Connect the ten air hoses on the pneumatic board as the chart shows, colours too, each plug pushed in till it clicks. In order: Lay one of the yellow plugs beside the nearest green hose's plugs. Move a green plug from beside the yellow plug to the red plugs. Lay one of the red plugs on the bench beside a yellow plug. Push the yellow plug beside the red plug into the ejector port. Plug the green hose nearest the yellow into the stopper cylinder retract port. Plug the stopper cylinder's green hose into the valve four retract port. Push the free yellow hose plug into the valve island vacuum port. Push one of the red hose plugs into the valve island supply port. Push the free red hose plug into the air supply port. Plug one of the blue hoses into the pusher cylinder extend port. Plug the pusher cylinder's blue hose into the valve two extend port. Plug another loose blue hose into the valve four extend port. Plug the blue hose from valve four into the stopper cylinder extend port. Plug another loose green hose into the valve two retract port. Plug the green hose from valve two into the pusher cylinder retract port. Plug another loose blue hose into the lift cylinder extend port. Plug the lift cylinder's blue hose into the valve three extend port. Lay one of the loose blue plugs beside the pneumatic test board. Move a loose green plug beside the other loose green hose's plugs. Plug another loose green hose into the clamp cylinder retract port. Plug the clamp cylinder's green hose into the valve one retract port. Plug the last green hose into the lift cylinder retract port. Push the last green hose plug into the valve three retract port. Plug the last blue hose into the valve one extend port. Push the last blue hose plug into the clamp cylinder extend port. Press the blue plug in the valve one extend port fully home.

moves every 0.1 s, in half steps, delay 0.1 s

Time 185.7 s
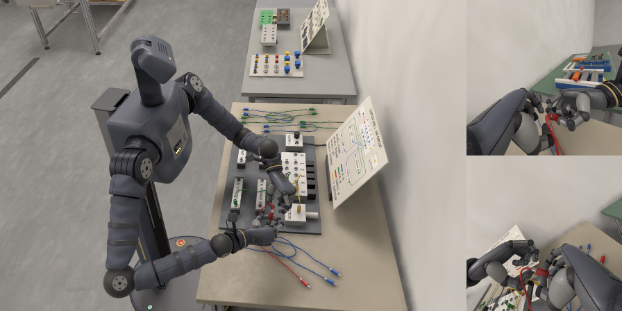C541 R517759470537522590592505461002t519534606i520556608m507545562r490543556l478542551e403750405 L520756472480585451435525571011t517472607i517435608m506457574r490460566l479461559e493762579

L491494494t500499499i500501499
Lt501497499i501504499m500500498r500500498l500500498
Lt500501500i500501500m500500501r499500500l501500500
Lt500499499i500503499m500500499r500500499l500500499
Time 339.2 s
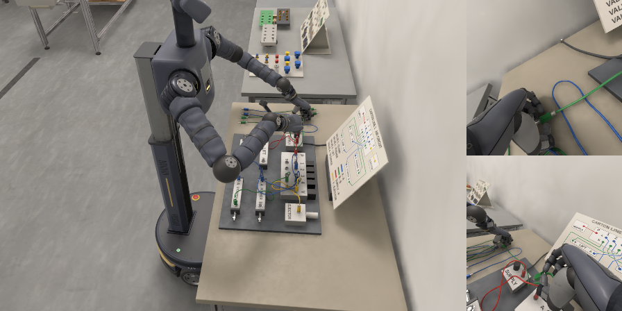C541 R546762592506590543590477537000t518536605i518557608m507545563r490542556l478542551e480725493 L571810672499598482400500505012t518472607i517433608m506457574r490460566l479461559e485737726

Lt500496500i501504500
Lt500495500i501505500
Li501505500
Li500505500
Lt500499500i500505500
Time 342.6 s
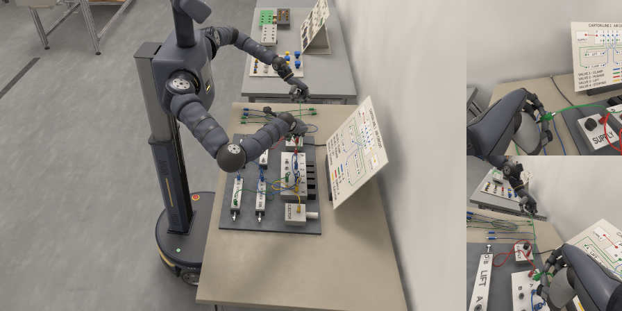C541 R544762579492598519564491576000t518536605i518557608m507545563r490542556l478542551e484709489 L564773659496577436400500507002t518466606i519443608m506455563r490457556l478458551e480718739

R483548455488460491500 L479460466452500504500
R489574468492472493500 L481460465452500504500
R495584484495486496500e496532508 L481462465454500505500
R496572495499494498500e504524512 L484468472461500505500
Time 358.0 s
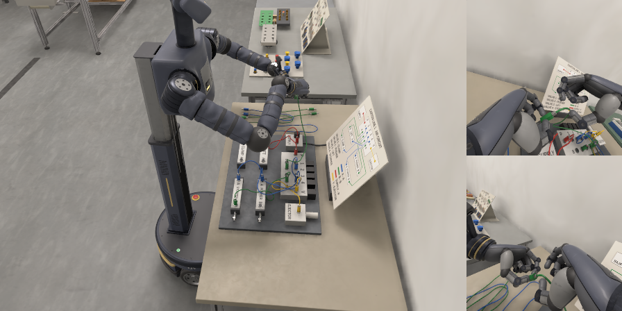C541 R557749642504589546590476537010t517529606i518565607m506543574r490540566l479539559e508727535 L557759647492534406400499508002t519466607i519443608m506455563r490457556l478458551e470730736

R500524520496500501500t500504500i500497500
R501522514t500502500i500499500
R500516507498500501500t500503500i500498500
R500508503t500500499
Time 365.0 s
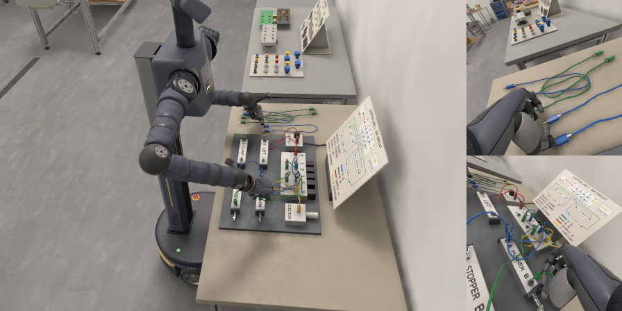C541 R510784515502599512590493542000t518537605i519556607m507545564r490542556l478542551e427693472 L519802661535593485500484401013t517473606i518433608m506456574r490460566l479461560e434767682

hold
hold
hold
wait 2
R498506501490500497500 L506510501501498502500
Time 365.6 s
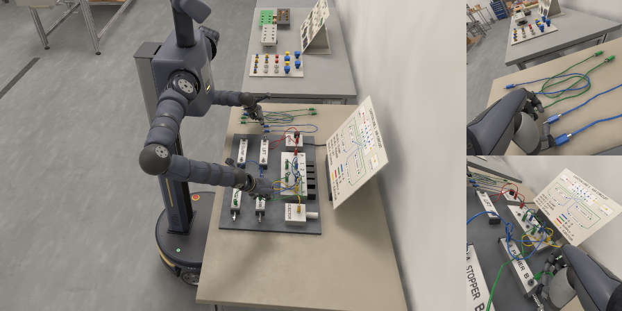C541 R510784515501599512590494542000t518537605i519556607m507545564r490542556l478542551e427693472 L519802661535593485500484401013t517473606i518433608m506456574r490460566l479461560e434767682

R498514501481500495500 L511518502
R500518503477500493500 L514522502500498500500
R501516504481502495500 L511522502500498500500
R501512502 L504524502
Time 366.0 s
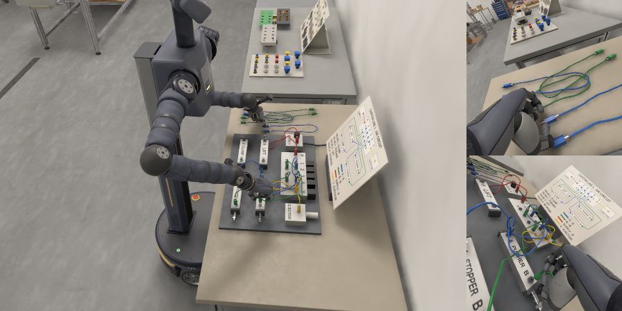C541 R510786515505600501590496543000t518537605i519556607m507545564r490542556l478542551e428694472 L521805661534593486501484401013t517473606i518433608m506456574r490460566l479461560e436768681

R502510499 L499522506
R499512498499500498500 L498512514
R500510500 L499506516504500499500
R500512500 L500506510511500502500i499499500
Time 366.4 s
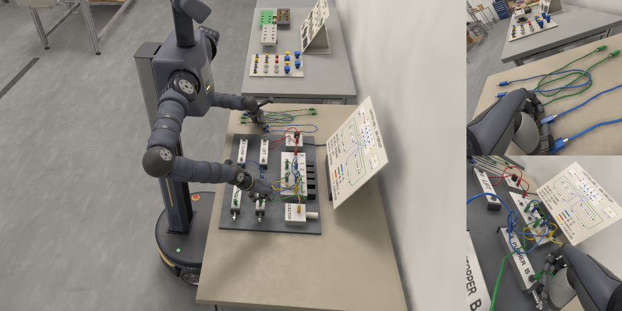C541 R510789515506600496590496543000t518537605i519556607m507545563r490542556l478542551e430696472 L522809662534593486502485401012t517473606i518435607m506456574r490460566l479461560e435768682

R500516500 L501506502513500500500
R499522498 Li499498501
R499524496 Li499497501
hold
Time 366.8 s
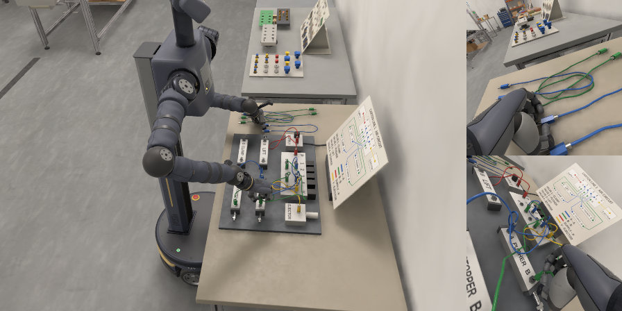C541 R510789516507600496590495543000t517537604i519556606m507545563r490542556l478542551e430696472 L522810664535593492501491400012t517473606i518435607m506456574r490460566l479461560e436768681

hold
hold
R499514496t501507499i501493499r500501499 Lt500495500i500504501
R499506496t501508499m500500499
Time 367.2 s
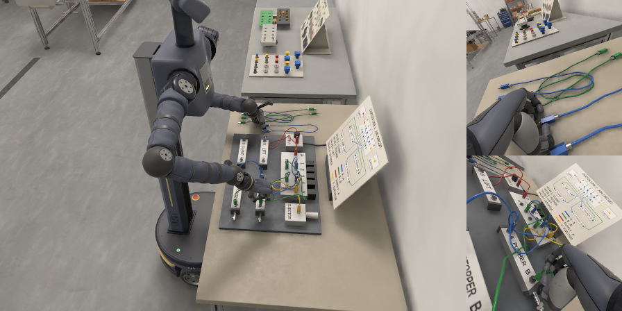C541 R510789516508600496590495543000t517537603i519556605m507545563r490542556l478542551e430696472 L522810664535593493501492400012t517473606i517434607m507456574r490460566l479461560e436768681

R500498497i501493498 Li500504500
R500490497 Lt500498500i500505500
R500484497 Li500505500
R500482500 Lt500498500i500505500
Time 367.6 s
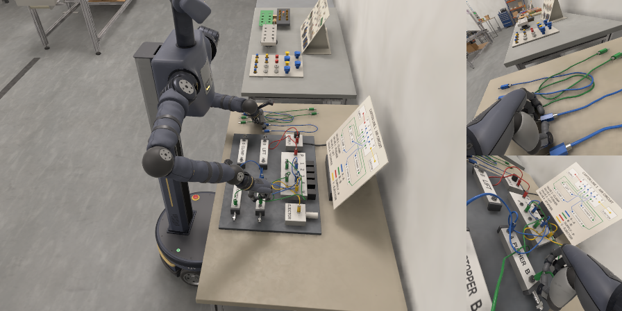C541 R510789515506600496590496543000t518537606i520556607m507545563r490543556l478542551e429696472 L522810664535594493502492400006t517468606i518437608m507456574r490460566l479461560e436768682

Li501505500
Lt500501499i500501499
Lt501497498i501504498m500500499r500500499l500500499
Lt501493496i501507496m500500497r500500497l501500497
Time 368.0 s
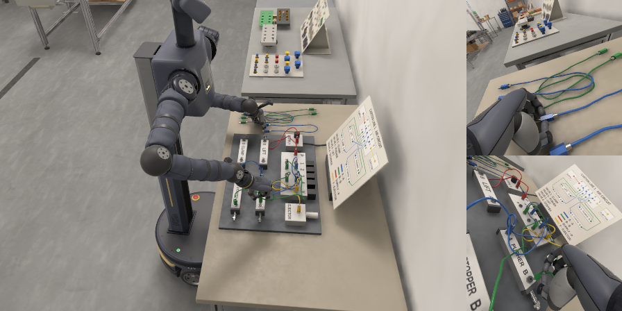C541 R510786515506600496590496543000t518538606i520556607m507545563r490543556l478542551e428694472 L522810664535594493502492400004t517467607i518441608m507456574r490460566l479461560e436768682

Lt501491496i502509496
Lm500500497r500500497l501499497
L500496500m500500497r500500497l501500497
L500486500m500500497r500500497l500500498
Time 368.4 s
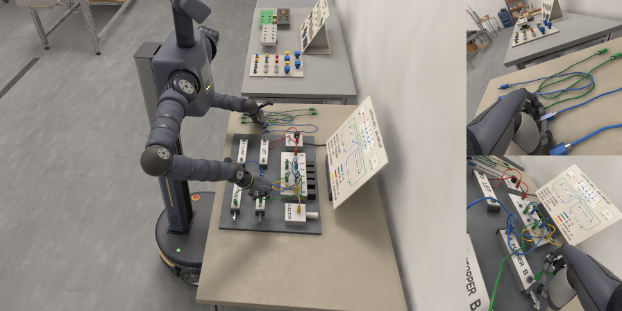C541 R510786515506600496590496543000t518538606i520556607m507545563r490543556l478542551e428694472 L522810664535594493502492400002t518466606i519442607m507456571r490460563l479461557e436768682

L500474500t501491496i501508496m500500497r500500497l500500498
L500464500m500500497r500500497l500500498
L500462500
L502466499m500500497r500499498l500499498
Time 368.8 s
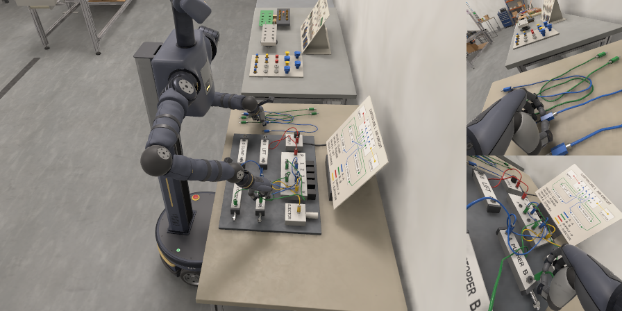C541 R510786515506600496590496543000t518538606i520556607m507545563r490543556l478542551e428694472 L522806664534594492502491400002t518466607i519443607m507456567r490460560l479461554e436768681

L502478499
L500490500
Lm500499498r499499499l500499499
hold
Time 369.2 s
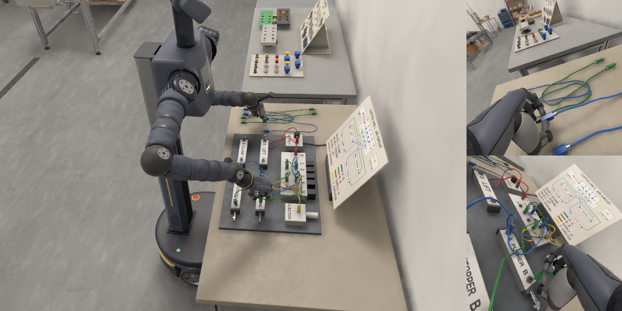C541 R510786515506600496590496543000t518538606i520556607m507545563r490543556l478542551e428694472 L522800663534594492502491400002t518466607i519443608m507456564r491459558l479460552e437769681

hold
R500508500506500501500 L501480502500502497500r500499499l500499499e507500510
R500518497509500498500 L504460502501506492500
R500518497t501508496i500492496 L506456505500516480500e479488531
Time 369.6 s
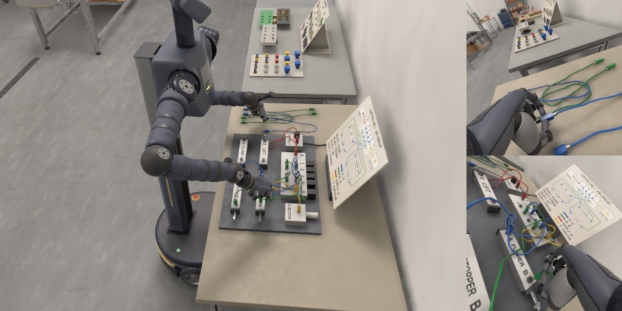C541 R510786515506600497590496543000t518538606i520556607m507545563r490543556l478542551e429695472 L522799663535594492501491400002t518466607i519443608m507455562r490458557l478459551e438769682

R500512500 L508464507500526467500e445474540
R497510500501500502500 L510478510499532458500e432460562
R497516500 L512494509495536456500
R499520498 L515502506492538456500
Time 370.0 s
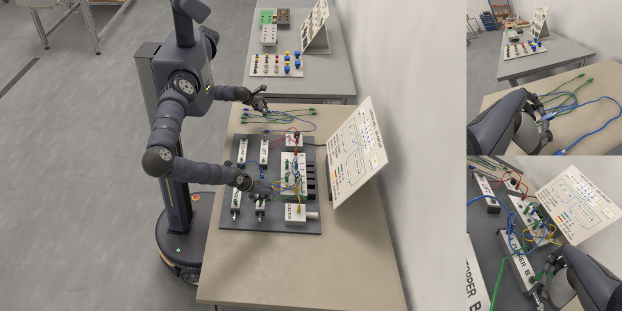C541 R510789515507600501590493543000t517537605i519556607m507545562r490543556l478542551e429696472 L525790665552584485482493402002t518466607i519443607m507455562r490458556l478458551e429764691

R499524496 L519504505487538457500
R499524496 L520502503485540461500e491432594
L520498497483544465500e504436585
L524490492481546469500e509448568
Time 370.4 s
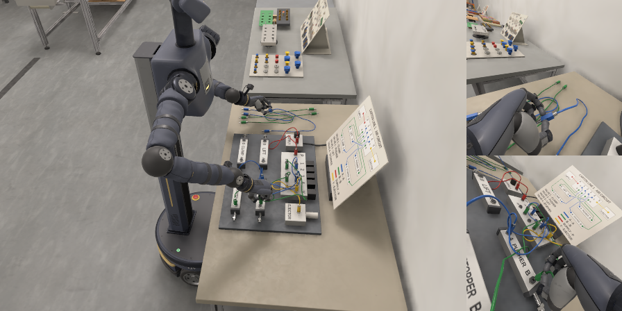C541 R510789516508600501590493543000t517537604i519556606m507545562r490543556l478542551e430696472 L528790665567565465457495410002t518466607i519443608m507455562r490458556l478458551e423750711

R498524497500500503500 L526484488481548472500e512460549
L531476481483550478500e519472538
L536468475483552485500
L547456472484554489500
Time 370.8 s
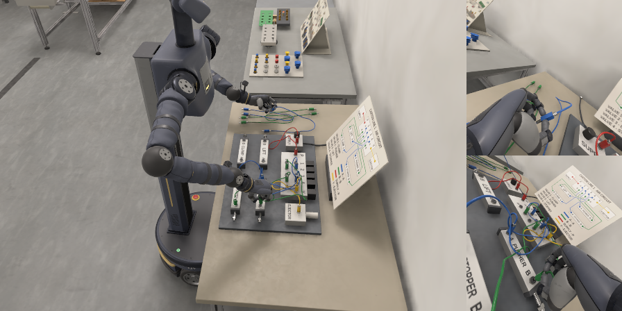C541 R510789516508600501590493543000t517537604i519556606m507545562r490543556l478542551e430696472 L533785662559542431425498434002t518466607i519443608m507455562r490458556l478458551e426741723

L558448471486556491500
L570442467488556494500
L576436465490556497500
L576438467492552499500
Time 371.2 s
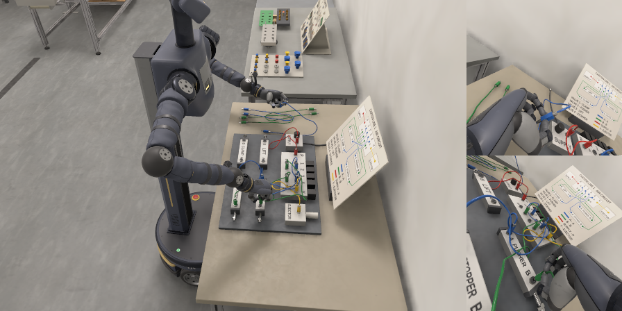C541 R510789516508600500590493543000t517537604i519556606m507545562r490543556l478542551e430696472 L543774654528529409405499470002t518466606i519443608m507455562r490458556l478458551e440740729

L569442472493544500500
L554454479496532501500
L539468485498522501500
L520484490500512500500
